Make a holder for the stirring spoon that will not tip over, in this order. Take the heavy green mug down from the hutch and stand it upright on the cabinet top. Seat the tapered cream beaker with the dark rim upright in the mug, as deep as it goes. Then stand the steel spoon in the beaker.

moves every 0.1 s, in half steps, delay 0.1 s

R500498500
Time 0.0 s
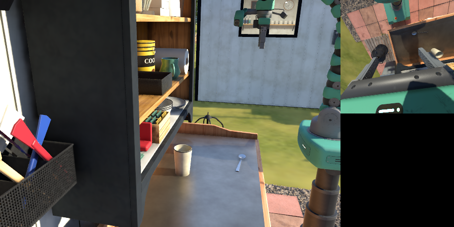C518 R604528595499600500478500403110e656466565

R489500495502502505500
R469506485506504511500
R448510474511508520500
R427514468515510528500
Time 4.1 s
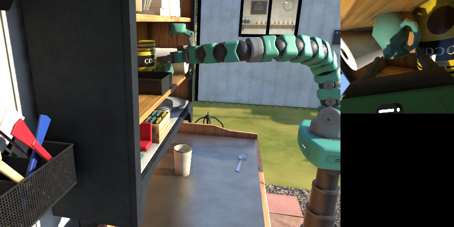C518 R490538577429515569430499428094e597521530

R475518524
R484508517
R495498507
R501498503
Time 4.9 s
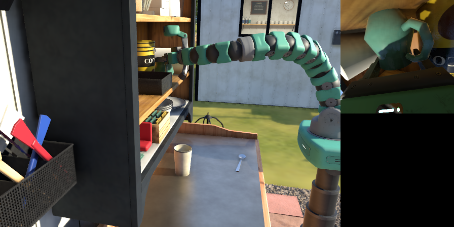C518 R486541581429516568431500428078e593521534

R502498501500500500490
R502498501500500500490
R503492499500500500490
R503488499
R503488499
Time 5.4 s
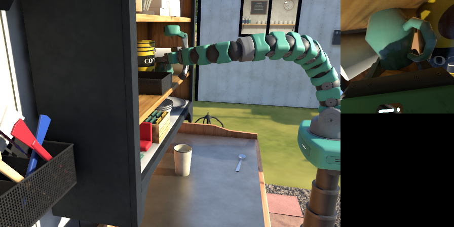C518 R486540581429516568431500428078e593520534

hold
hold
R520494482
R542492461
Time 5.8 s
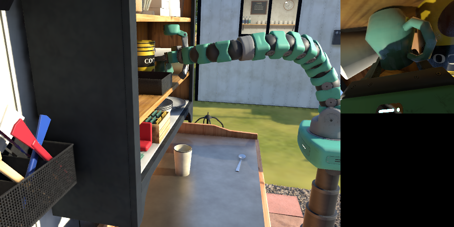C518 R486540581429516568431500428078e595520532

R563492439
R572494428
R578496419
R577500417
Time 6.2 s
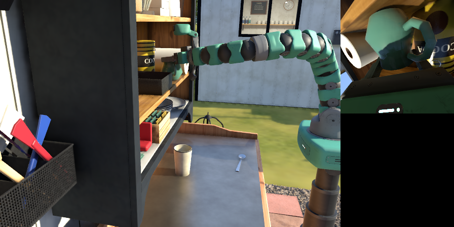C518 R500539567428515568431500427078e609518515

R572508419
R567514415500500500500
R563522413500498500500
R558530409498496499500
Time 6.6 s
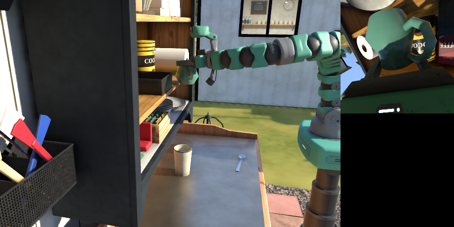C518 R516542550428515568432500427078e625521501

R548544407499494497500
R537556414499494497500
R529568419498494499500
R525576422500492500500
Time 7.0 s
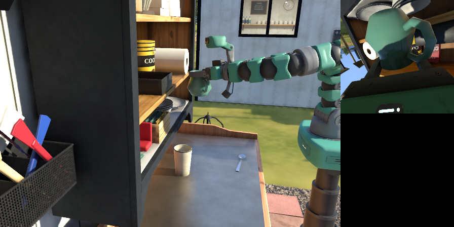C518 R526553531425516564435500424078e635528490

R525582424501492498500
R522586429499492497500
R519586438498492499500
R519592443499492497500
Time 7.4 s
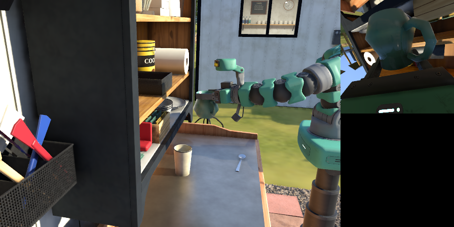C518 R531571515421516559440500420078e638538482

R518592445499492497500
R517590447498492499500
R515594446498492499500
R516592450499494497500e473526461
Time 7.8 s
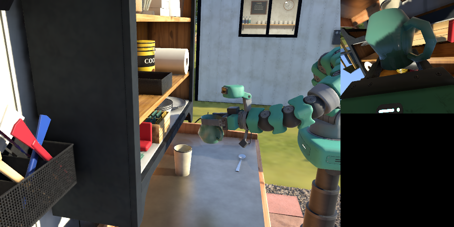C518 R535593503417516554445500416078e639550476

R515594452499492497500
R515598452501492498500e477550467
R512588466500492500500e478552474
R507584477498494499500e482556486
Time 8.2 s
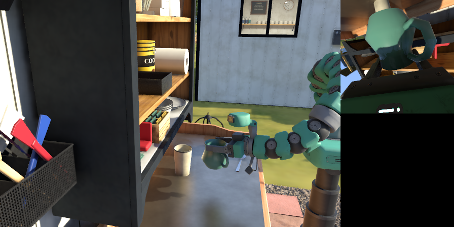C518 R538614493415516549450500413078e634559469

R504568491498496499500e483548493
R500550496501496498500e484532496
R502524501
hold
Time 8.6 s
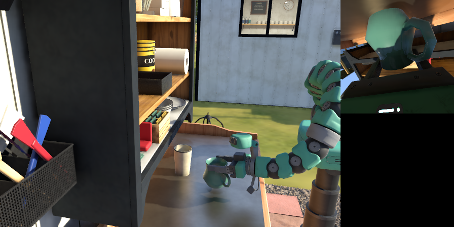C518 R539628491413517546453500412078e630567468

R501494498
hold
hold
R502500501
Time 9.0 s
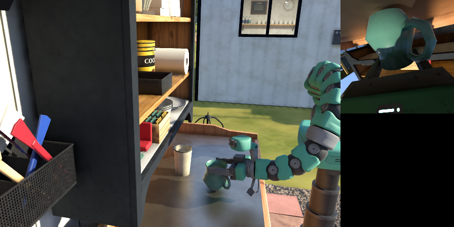C518 R539628491413517546453500412078e630567468

R502506501
R500508500
R500508500
R500508500
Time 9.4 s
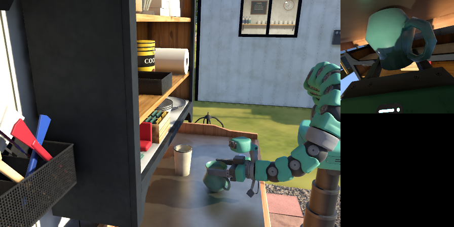C518 R539630491413517547453500412078e630569468

R503508499
R503508499
R500496500
hold
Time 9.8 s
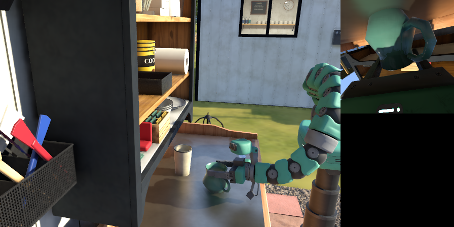C518 R539631491413516547453500412078e630570468

hold
hold
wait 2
R502498501500500500532
hold
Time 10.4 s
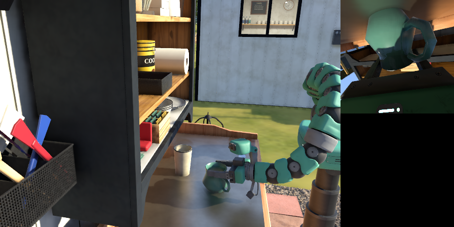C518 R539631491413517546453500412078e630570468

hold
hold
R503494499498498499500
R507478494497494492500
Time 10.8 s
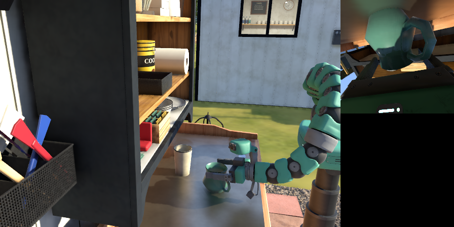C518 R539631491413518546453500412110e630569468

R511460494497490486500
R501450503496484479500
R485452520493480474500
R465458538492478471500
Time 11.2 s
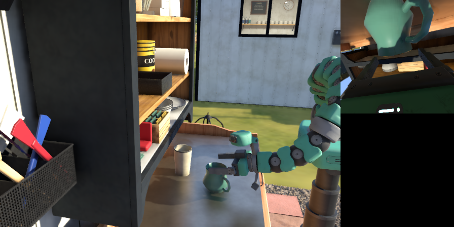C518 R539623490412530536463503407110e636555472

R452468550492478471500
R446476554492478471500
R446482558492478471500
R445488560492478471500
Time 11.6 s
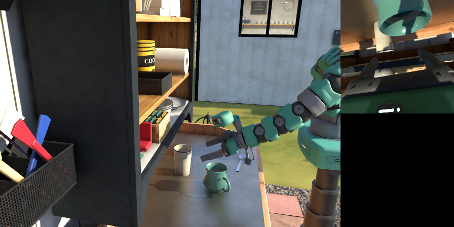C518 R528617501416550520479505402110e628543486

R447500561493478469500
R447506556492478471500
R449506551492478473500
R462506536493482480500e420462586
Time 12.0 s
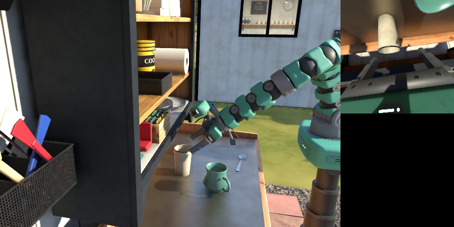C518 R517618514427568505496503400110e607531507

R472502527494488489500e449482561
R486498514496494494500e473492534
R494498504
hold
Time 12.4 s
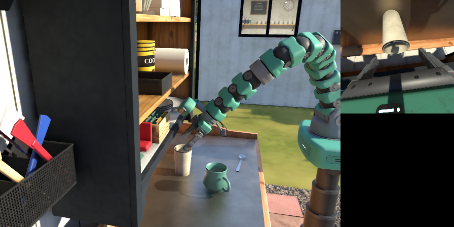C518 R512618519433574497504500400110e600529515

hold
hold
R498500499500500500495
R494510500
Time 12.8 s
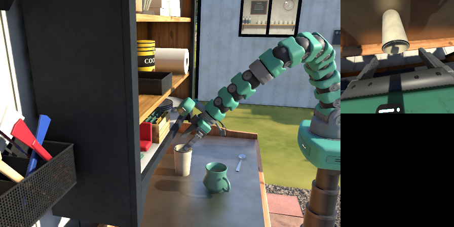C518 R511618519433574497504500400110e600529515

R487524499500500500490
R483530500
R484528498
R488520497
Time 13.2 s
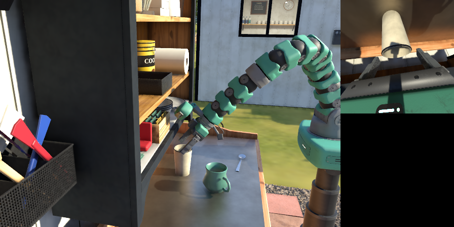C518 R508624519433575497504500400100e596534516

R494512500
R497506501502500501500
hold
hold
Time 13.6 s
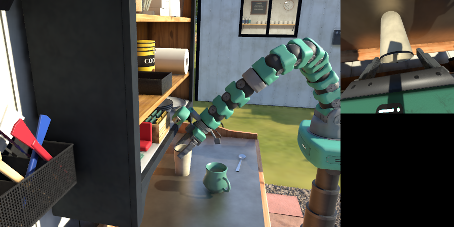C518 R507627519433574498504500400100e595536516

R502498501500500500460
R500498500500500500460
R500498500500500500460
R503498499500500500460
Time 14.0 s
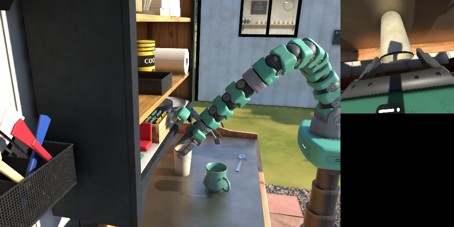C518 R507627519433574498504500400077e594536516

R503498499500500500490
R500498500500500500490
R503494499500500500490
R510474497500496500500
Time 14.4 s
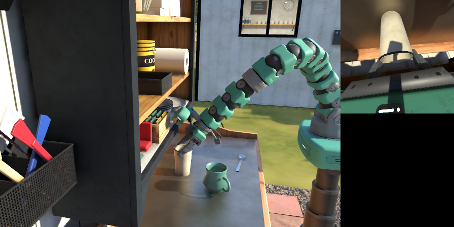C518 R507627519433574498504501400073e595536516

R520450493500492500500
R533426488498488499500e555462488
R542410481500484500500e568456482
R554412468500482500500e571452479
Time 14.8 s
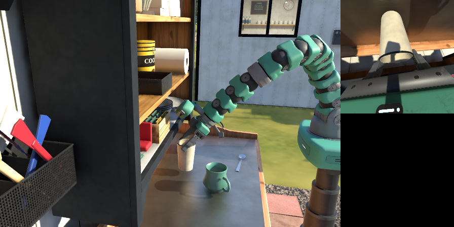C518 R512616516434574493511500401073e606528513

R559424451498480499500
R562442437500480500500
R568462424501480498500e561472467
R563480413500480500500e553474470
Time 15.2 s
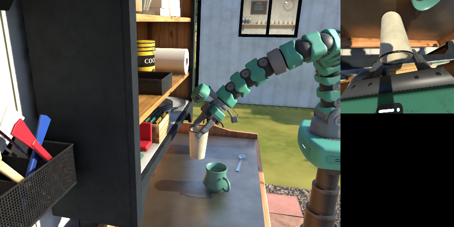C518 R525601505435574483525500403073e621521507

R559496418500482500500e548490468
R546502434501486498500e541504469
R532500453501490498500
R517498474
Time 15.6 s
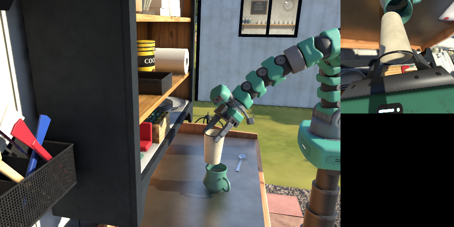C518 R537601490437574476536501407073e630520501

hold
hold
hold
R500506500500506500500
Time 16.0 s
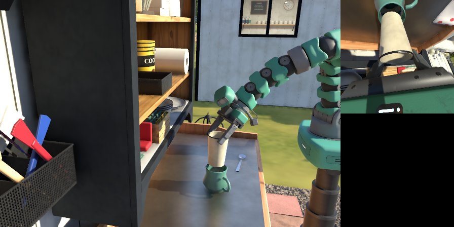C518 R538601488438574475538500407073e631520500

R500518500500514500500
R499534502500522500500
R500546504500524500500
R499550502500520500500
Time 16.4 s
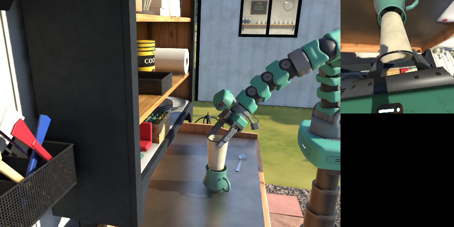C518 R538607488436575482526500403073e629523497

R499546502502514501500
R501538503
R502526501500500500500
R500510500500488500500
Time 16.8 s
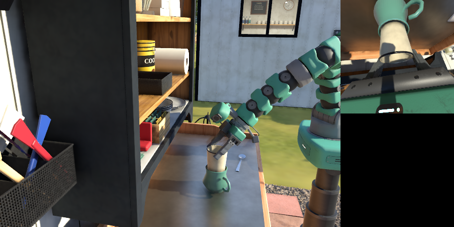C518 R537617489434575488518500402073e628530493

R501502498502474501500e512540503
R501498498500468500500e503532514
R501498498500470500500e490512520
R500502500500486500500
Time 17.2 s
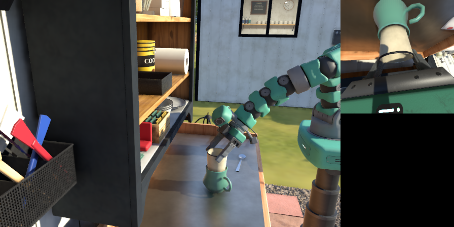C518 R538618488438574476536500407073e629537495

R500506500502504501500e489488500
R502512501500512500500e489488495
R501514503498512499500e490488498
R502512501500512500500e491494494
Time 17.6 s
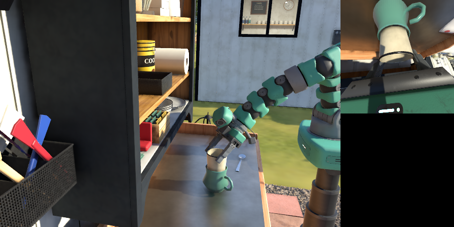C518 R537620488437574477534500406072e627535495

R502512501501512498500e494498493
R502510501500508500500e495500496
R502506501500502500500e496502498
hold
